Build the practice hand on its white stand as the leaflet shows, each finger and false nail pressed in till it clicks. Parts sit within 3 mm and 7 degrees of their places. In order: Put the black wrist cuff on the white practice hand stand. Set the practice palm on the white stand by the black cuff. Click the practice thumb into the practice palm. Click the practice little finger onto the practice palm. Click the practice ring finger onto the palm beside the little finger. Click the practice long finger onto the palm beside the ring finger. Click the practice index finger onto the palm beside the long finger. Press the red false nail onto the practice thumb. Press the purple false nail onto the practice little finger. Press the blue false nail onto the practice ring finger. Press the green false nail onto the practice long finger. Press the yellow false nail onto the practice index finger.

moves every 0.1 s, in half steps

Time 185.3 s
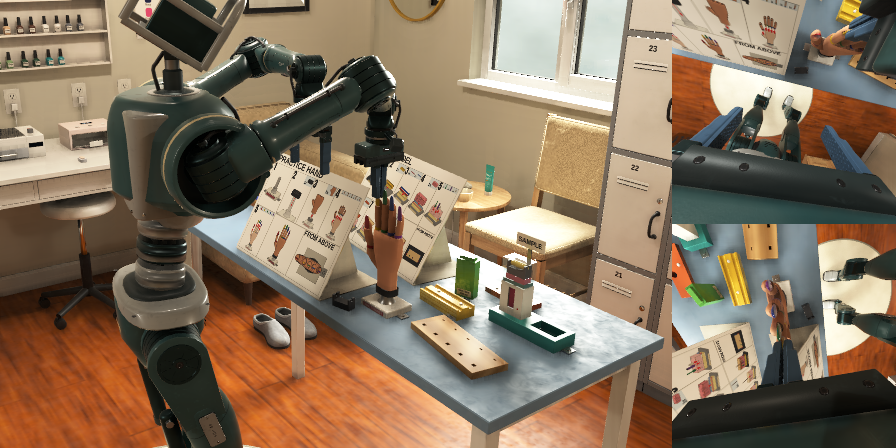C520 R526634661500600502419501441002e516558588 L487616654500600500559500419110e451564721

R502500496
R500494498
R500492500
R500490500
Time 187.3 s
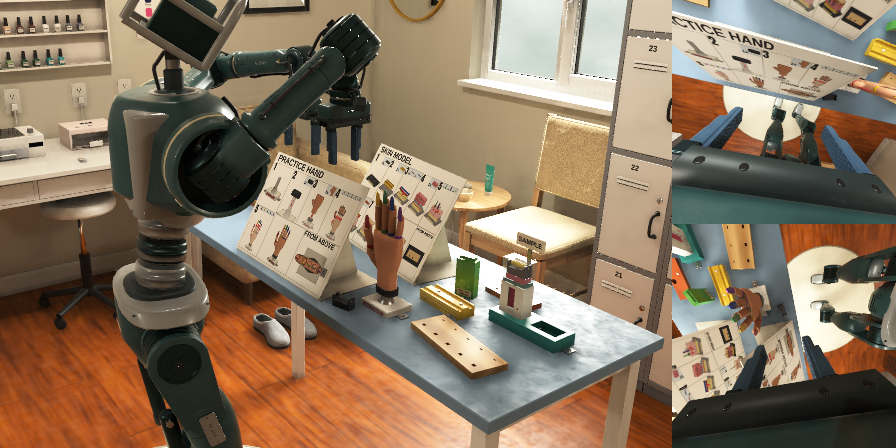C520 R505610650501600501419501441050e507538575 L481616697500600500559500419110e419574738

L502500500
hold
R500500500
hold
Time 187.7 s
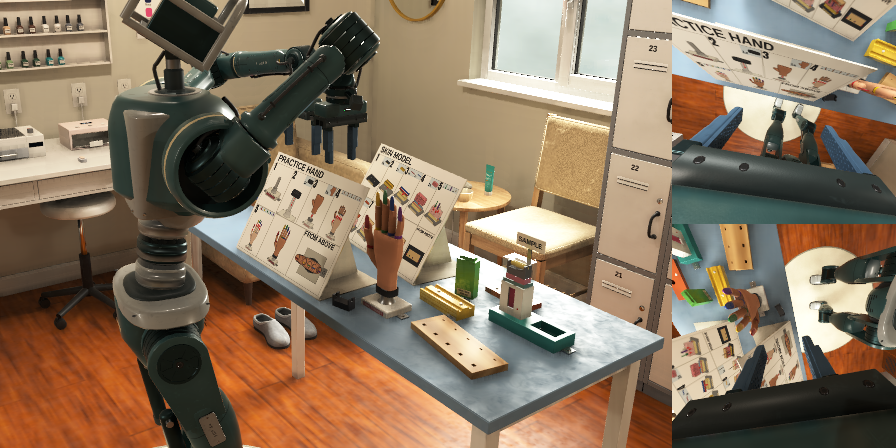C520 R504610649501600500419501441050e507538575 L481616697500600500559500419110e419574738

R500500500
hold
hold
hold
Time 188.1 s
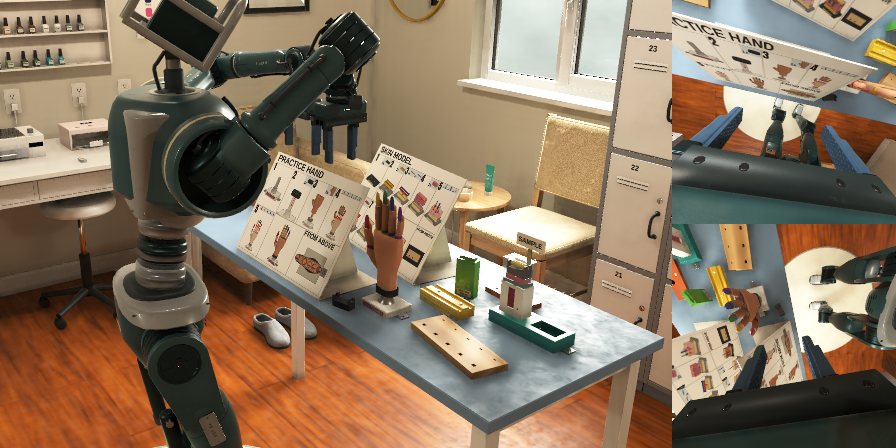C520 R504610649501600500419501441050e507538575 L481616697500600500559500419110e419574738

hold
hold
hold
hold
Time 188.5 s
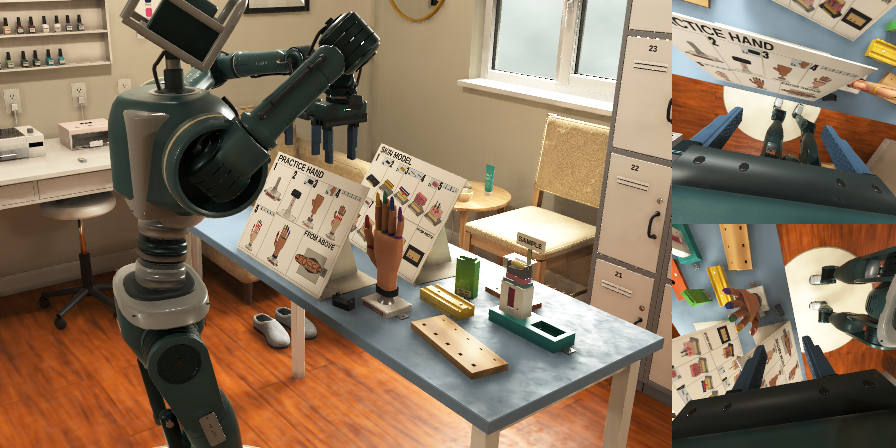C520 R504610649501600500419501441050e507538575 L481616697500600500559500419110e419574738

done
